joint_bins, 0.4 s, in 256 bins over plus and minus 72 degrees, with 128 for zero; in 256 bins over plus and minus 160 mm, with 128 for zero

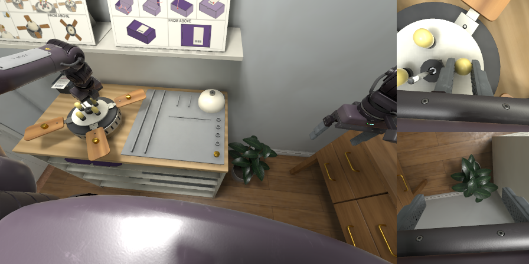R joints 145 61 -145 110 -78 21 129, 432 -360 1091, 0 0 -100, 0 100 0, 110. L joints 98 61 -120 63 -63 -10 -17, 547 601 969, 16 40 -90, 94 -35 1, 22. Torso joints 800. Base. Head 10 57. Camera 120 10 1498, 54 10 -84, 18 -98 0

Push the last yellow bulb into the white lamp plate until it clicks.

129 129 128 129 127 127 128 255 132 130 129 131 124 126 127 0 128 128 128 128 128 128
